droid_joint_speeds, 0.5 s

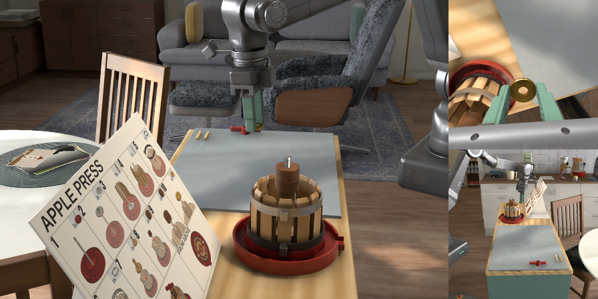R joints -68 45 59 2 81 53, 338 523 204, -6 -7 -100, 25 -97 5, 35. Torso joints 506. Base. Camera -258 1418 561, 56 -74 -36, -80 -60 -1

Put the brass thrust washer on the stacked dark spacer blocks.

[-0.39, 0.03, -0.15, -0.04, 0.02, 0.04, 1.00, 0.000, 0.000, 0.000, 0.000]
